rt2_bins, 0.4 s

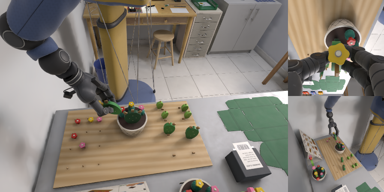R 190 -781 230, 40 23 -89, -42 91 5, 10, tips 0 -17 176, 15 15 178, -15 16 177. Base. Camera 411 -1127 740, -15 65 -75, 96 28 4

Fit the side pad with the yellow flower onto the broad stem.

0 135 134 118 132 123 128 255 128 128 128 128 128 128 128 128 128 128 128 128
